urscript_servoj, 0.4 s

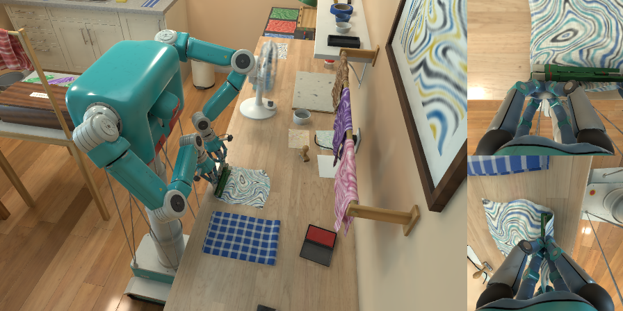R joints 37 14 -79 112 16 -100 -42, 290 -16 981, 38 2 -93, -66 71 -25, 0, tips 0 -6 125, 7 0 128, 0 7 128, -8 0 128. L joints 86 19 -126 124 -145 69 102, 289 117 980, 37 1 -93, 67 -69 27, 4, tips 0 8 122, 7 0 121, 0 -9 121, -7 0 120. Torso joints 679. Base. Camera 582 -909 2011, -16 71 -69, 98 22 -1
servoj([0.6522, 0.2376, -1.3785, 1.9479, 0.2837, -1.7498, -0.7388]) # right
rq_move(255) # right
set_thumb([0.000, -0.006, 0.125]) # right
set_index([0.007, 0.000, 0.128]) # right
set_middle([0.000, 0.007, 0.128]) # right
set_ring([-0.008, 0.000, 0.128]) # right
servoj([1.5056, 0.3248, -2.2024, 2.1707, -2.5350, 1.1969, 1.7826]) # left
rq_move(247) # left
set_thumb([0.000, 0.008, 0.122]) # left
set_index([0.007, 0.000, 0.121]) # left
set_middle([0.000, -0.009, 0.121]) # left
set_ring([-0.007, 0.000, 0.120]) # left
set_torso([0.679])
set_base([0.000, 0.000, 0.0000])

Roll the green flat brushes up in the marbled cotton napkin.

servoj([0.6693, 0.2401, -1.2923, 1.8755, 0.4302, -1.7112, -0.8157]) # right
set_thumb([0.000, 0.009, 0.116]) # right
set_index([-0.020, 0.000, 0.114]) # right
set_middle([0.000, -0.020, 0.113]) # right
set_ring([0.019, 0.000, 0.113]) # right
servoj([1.5519, 0.3739, -2.1989, 2.1000, -2.4037, 0.9967, 1.6515]) # left
rq_move(255) # left
set_thumb([0.000, -0.001, 0.117]) # left
set_index([-0.003, 0.000, 0.114]) # left
set_middle([0.000, 0.003, 0.115]) # left
set_ring([0.005, 0.000, 0.113]) # left
set_base([0.000, 0.000, -0.0001])
